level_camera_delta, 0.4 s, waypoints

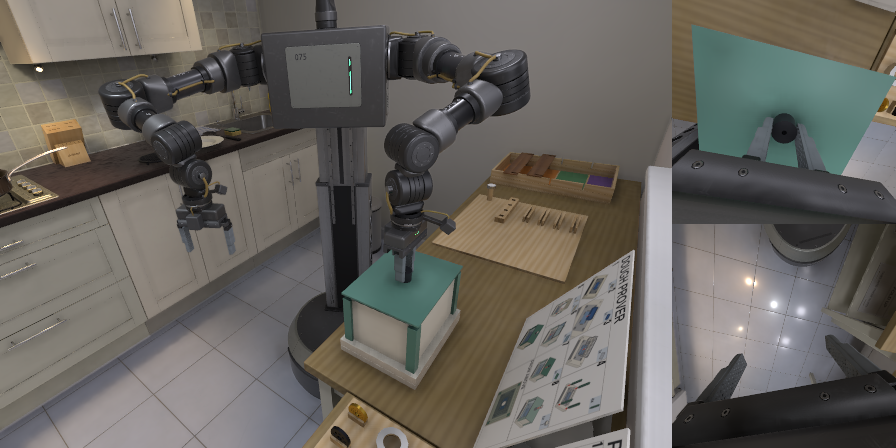R -359 476 800, 0 100 0, 98 0 -18, 110. L 127 479 658, 0 100 0, -61 0 -79, 31. Base. Camera 1413, -3 47 88, 100 6 0

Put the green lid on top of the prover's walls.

R500500500 L500511500500500500489 B500500500
